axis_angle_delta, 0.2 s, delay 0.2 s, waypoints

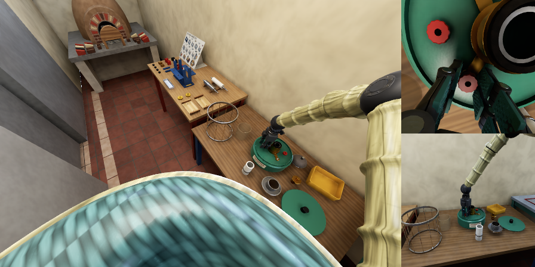R 792 52 817, 0 0 -100, -85 -52 0, 28. Base. Camera 106 50 1620, 46 40 -80, 66 -75 0

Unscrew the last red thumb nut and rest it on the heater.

position: -0.1 -0.2 0.0; rotation: 0.01 0.00 1.00 51.4; gripper: 1.5
base: 0.0 0.0 0.0
